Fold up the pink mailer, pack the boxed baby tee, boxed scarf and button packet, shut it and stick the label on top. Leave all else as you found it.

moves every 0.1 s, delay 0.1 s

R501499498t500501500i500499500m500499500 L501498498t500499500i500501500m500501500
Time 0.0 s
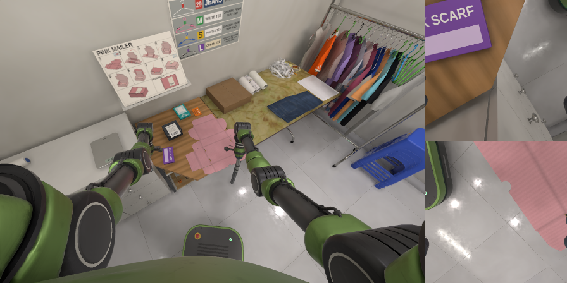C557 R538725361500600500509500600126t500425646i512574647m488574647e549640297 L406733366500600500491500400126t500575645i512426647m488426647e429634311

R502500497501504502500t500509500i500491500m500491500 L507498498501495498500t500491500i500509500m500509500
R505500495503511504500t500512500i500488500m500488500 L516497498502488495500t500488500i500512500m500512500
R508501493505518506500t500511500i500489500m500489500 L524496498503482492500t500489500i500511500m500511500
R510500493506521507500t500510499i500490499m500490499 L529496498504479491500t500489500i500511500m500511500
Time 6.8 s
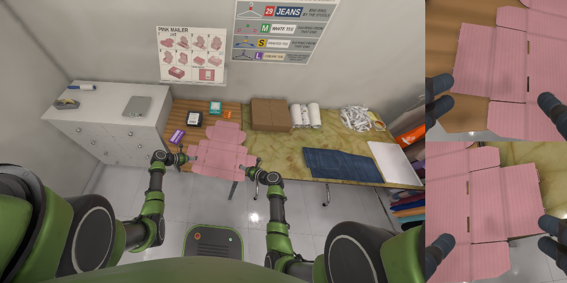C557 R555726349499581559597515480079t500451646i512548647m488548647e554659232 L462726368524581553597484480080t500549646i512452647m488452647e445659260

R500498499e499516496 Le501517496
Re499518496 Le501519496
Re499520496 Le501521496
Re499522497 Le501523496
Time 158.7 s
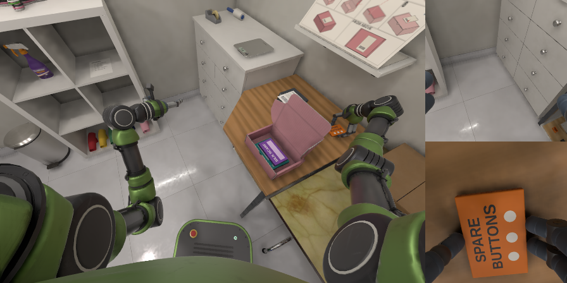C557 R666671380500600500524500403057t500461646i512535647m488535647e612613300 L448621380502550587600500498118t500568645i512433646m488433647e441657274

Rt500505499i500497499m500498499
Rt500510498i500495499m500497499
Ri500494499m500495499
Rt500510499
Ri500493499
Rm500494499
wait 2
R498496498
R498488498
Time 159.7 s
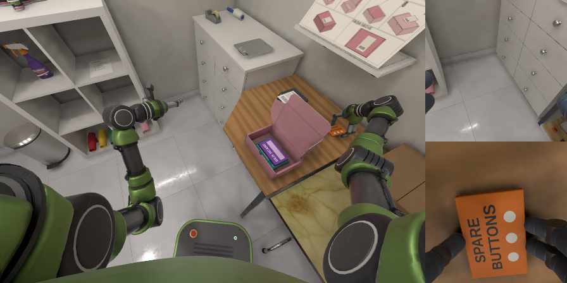C557 R666671380500600499524499403055t500462645i512534646m488535646e612613300 L448621380502550587600500498118t500568645i512433646m488433647e441656274

R499476498
R498465497
R489460486
R478460473
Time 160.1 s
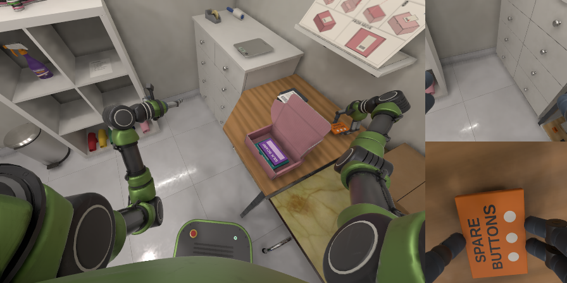C557 R665662379500600499524499403055t500462645i512534646m488535646e611615299 L448621379502550587600500498118t500568645i512433646m488433647e441656274

R470461463
R467462458
R466462457
R466462458
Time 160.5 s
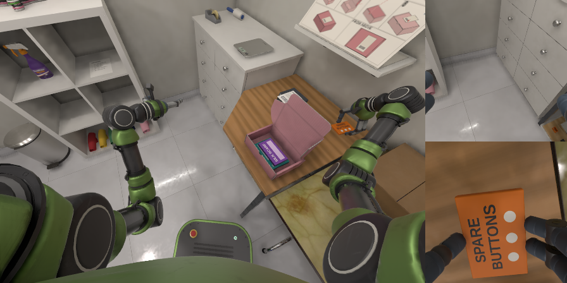C557 R655650366501600499524499403055t500462645i512534646m488535646e605628291 L448621379502550587600500498118t500568645i512433646m488433647e441656274

R466462458
R468464460
R477474471
hold
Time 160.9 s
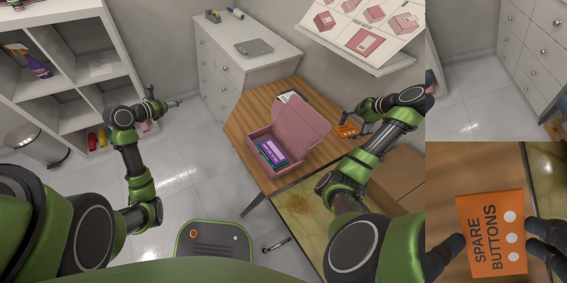C557 R645638353501600500524499403055t500462645i512534646m488535646e601634287 L448621380502550587600500498118t500568645i512433646m488433647e441657274

R495495494
hold
hold
hold
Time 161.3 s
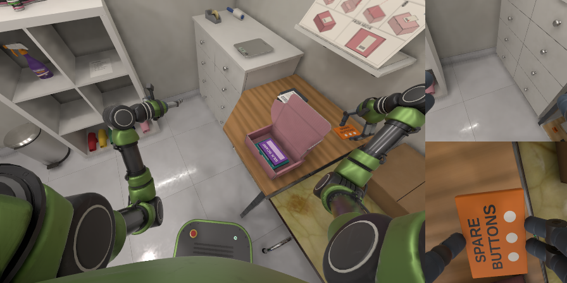C557 R644637352500600499524499403055t500462645i512534646m488535646e601634286 L448621379502550587600500498118t500568645i512433646m488433647e441656274

B500501497
B499504490
B497509478
B495514466
B494518455
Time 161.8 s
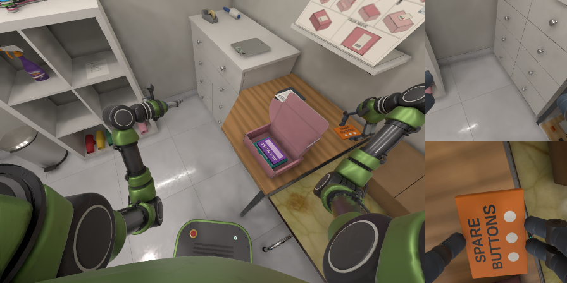C557 R644637352500600498524499403055t500462645i512534646m488535646e601634286 L448621379502550587600500498118t500568645i512433646m488433647e440656273

B494522445
B493525437
B492528430
B492531424
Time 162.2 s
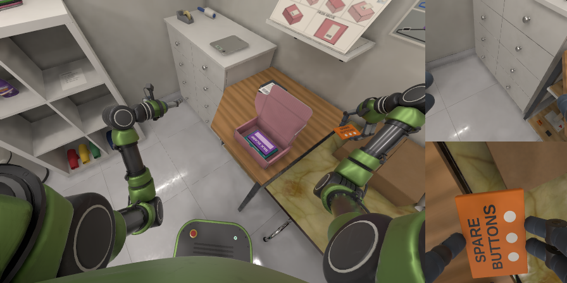C557 R644637352500600499524499403055t500462645i512534646m488535646e601634287 L448621379502550587600500498118t500568645i512433646m488433647e441657274

B492532420
B491533419
B491532419
B491532421
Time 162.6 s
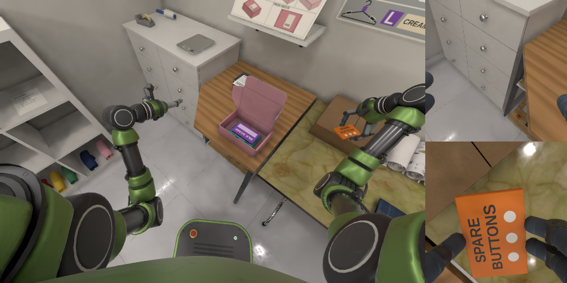C557 R644637352500600499524499403055t500462645i512534646m488535646e601634287 L448621380502550587600500498118t500568645i512433646m488433647e441656274

B492530425
B492528431
B493525438
B494521446
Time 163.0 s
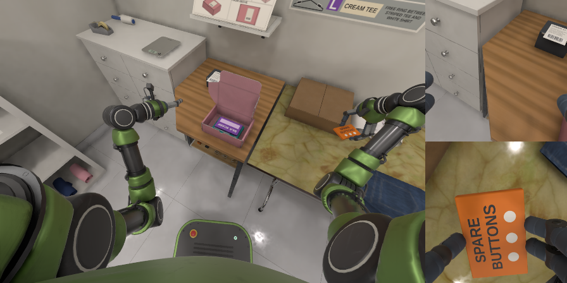C557 R644637352500600499524499403055t500462645i512534646m488535646e601634284 L448621380502550587600500498118t500568645i512433646m488433647e441656275

B495517456
B496512468
B497508480
B499504491
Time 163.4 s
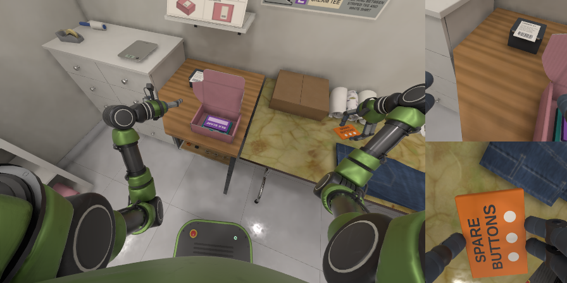C557 R644637352500600499524499403055t500462645i512534646m488535646e601634286 L448621380502550587600500498118t500568645i512433646m488433647e441656274

hold
hold
hold
hold
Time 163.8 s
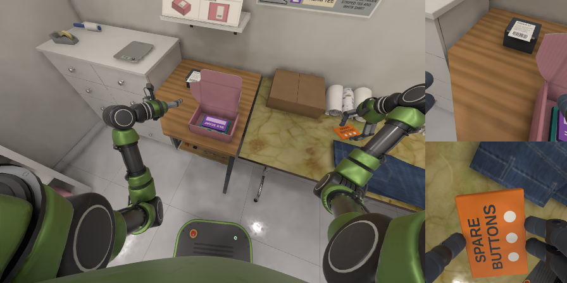C557 R644637352500600499524499403055t500462645i512534646m488535646e601634286 L448621380502550587600500498118t500568645i512433646m488433647e441656274

hold
R478503502501493495500
R457507506501487490500
R440510508501482487500
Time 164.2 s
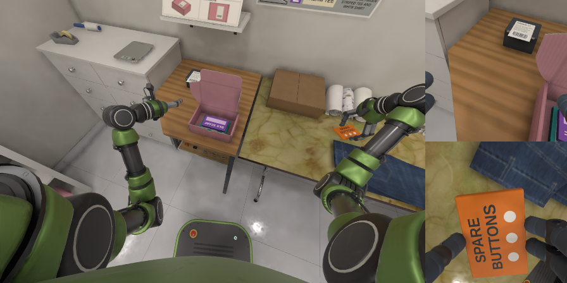C557 R641638353503600499528498404055t500462645i512534646m488535646e597637286 L448621380502550587600500498118t500568645i512433646m488433647e441657274

R437510508501480486500
R439510507501480486500
R441511507501479486500
R444510506502480486500
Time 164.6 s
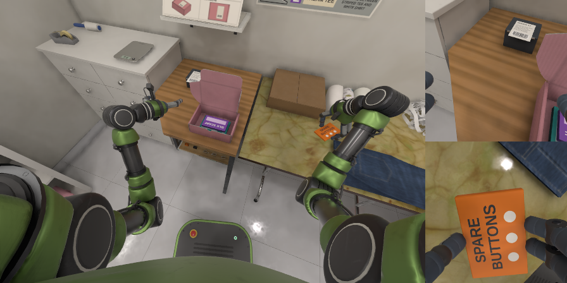C557 R621641356519598503548493412055t500462645i512534646m488535646e583644284 L448621379502550587600500498118t500568645i512433646m488433647e441656274

R446510506502480486500
R449509505502480486500
R451509505501480486500
R454508505501480486500
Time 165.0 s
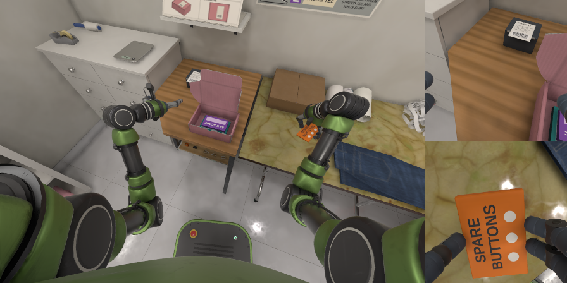C557 R606644358532594510563487424055t500462645i512534646m488535646e574648281 L448621379502550587600500498118t500568645i512433646m488433647e441656274

R457508504501480486500
R460507503502479486500
R463507503502479486500
R466506502502479486500
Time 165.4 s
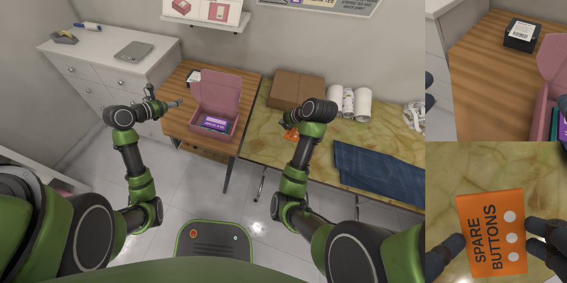C557 R590647360545586522578474443055t500462645i512534646m488535646e563653274 L448621380502550587600500498118t500568645i512433646m488433647e441656274

R468505502502480486500
R471505501502480486500
R474505500501480485500
R478503499501480485500
